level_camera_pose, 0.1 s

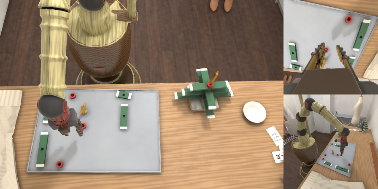R -246 978 294, 1 100 1, -98 1 -22, 43. Base. Camera 1080, 3 90 43, 100 -4 0
R439745324501600501402501478043 B500500500

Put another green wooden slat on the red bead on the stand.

R425747318499600499401499490043
